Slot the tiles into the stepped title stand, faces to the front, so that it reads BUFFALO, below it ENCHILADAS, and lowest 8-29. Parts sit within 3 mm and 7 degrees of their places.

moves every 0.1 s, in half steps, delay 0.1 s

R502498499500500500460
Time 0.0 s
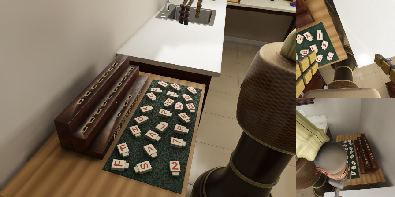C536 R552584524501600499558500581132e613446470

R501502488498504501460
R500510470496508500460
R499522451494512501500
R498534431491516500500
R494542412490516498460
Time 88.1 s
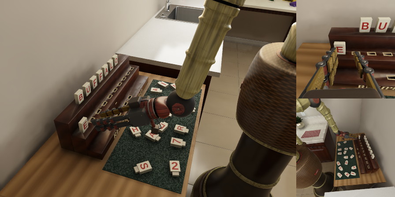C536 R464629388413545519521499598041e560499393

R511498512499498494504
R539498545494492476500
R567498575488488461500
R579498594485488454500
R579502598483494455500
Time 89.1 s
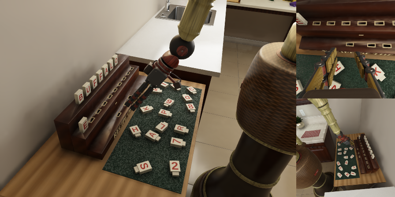C536 R490632421447585500518512598045e565474427

R565510590495516469500
R571512600498518467500
R570512603500520466500
R571514605497522465500
R569516606495522464500
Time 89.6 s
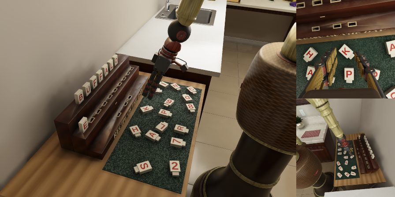C536 R507635445472596501535509593045e567471443

R569516606493524465500
R571518605491526466500
R569522601485528467500
R568524600480530467500
R562526592481528469500
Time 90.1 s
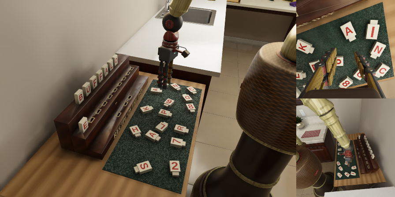C536 R525641472503600494557503582045e566475464

R552528577481526472500
R541528555483520477500
R526526536490512485500
R515520519498506492500
R508510507501502497500
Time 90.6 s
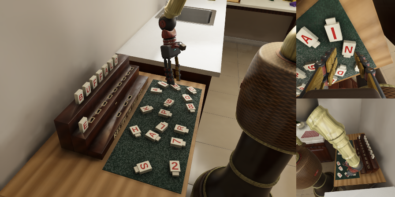C536 R537648491523594475573501568045e564488485

hold
hold
hold
hold
hold
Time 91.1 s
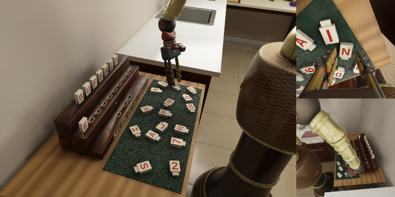C536 R538650492524594475574500567045e564490486

hold
R501500502
R502508504
R502518504500502500500
R501524502501502502480
R503518501
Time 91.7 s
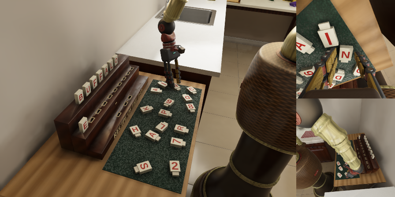C536 R538653492524594475574500567045e563492487

hold
hold
hold
R503498501
hold
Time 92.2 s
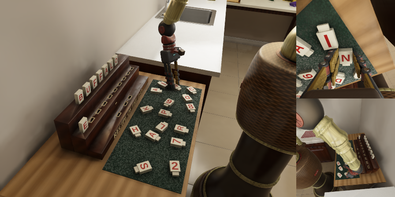C536 R538655492523594475574500567034e562494487

hold
hold
hold
R503494501
R503476501
R500456496501498502490
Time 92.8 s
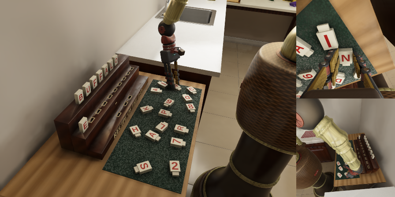C536 R538655492523594475574500567033e562494487

R485446476508490511500
R466448452516482521500
R447454429521474527500
R435458415522470534500
R429464409521470536500
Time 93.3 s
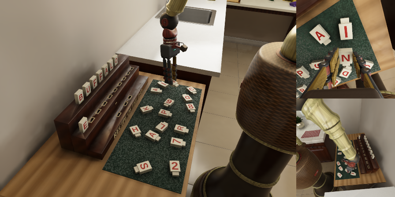C536 R530643483512598487565502576033e565480474

R427466409517470536500
R427468409512472536500
R427470409509476538500
R426472408506478537500
R425474406504478537500
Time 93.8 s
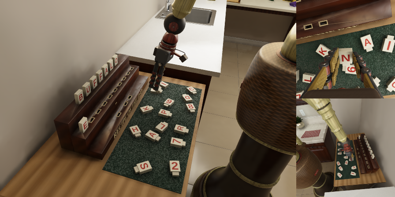C536 R510635458480598503542506591033e567471450

R429476409507480535500
R435476415511484533500
R436480418515486533500
R428480416520488537500
R424478411521490541500
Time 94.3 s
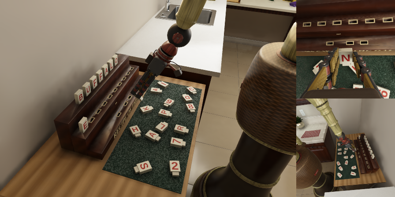C536 R491630434450587505523508597033e567472433

R424480411521494543500
R421482411518500547500
R422486412516504548500
R427492421514508547500
R436498434509512543500
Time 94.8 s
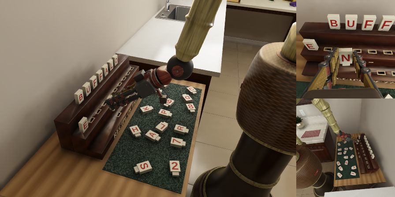C536 R469626409421559517519498598033e561486410

R452504455505512536500
R467510477501510524500
R482510491500506513500
hold
R501498502
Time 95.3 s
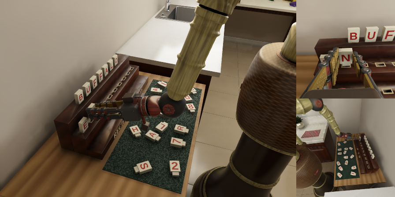C536 R457628398410535527529500596033e557506397

hold
hold
hold
hold
R501496502
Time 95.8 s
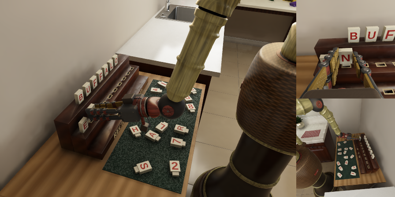C536 R457628398410535527529500596033e557507397

hold
hold
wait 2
R503498501
R504500503
R504502503
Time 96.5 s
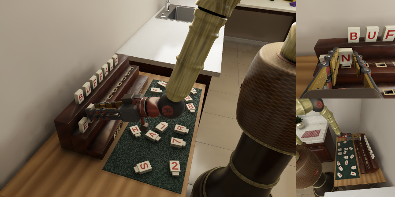C536 R456628398410535527529500596033e557507397

R503504501
R503506501
R503504501
R503504501
R503506501
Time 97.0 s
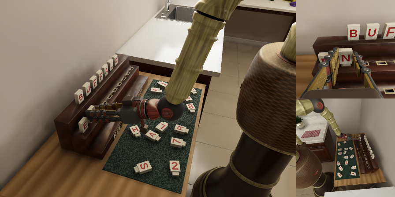C536 R456630398410534527529500596033e556509397

R501510502
R501514502
R501518502
R500498500500500500500
R504480500500500500500
